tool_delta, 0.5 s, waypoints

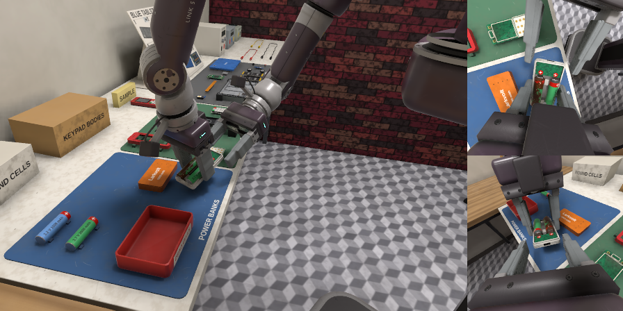R -14 335 581, -58 51 -63, -74 0 68, 68. L -54 345 536, 21 95 25, 78 -1 -62, 51. Base. Camera 395, 3 51 86, 100 -6 0

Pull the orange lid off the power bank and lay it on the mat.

R497504415499494500500 L493497523510467451490 B500500500
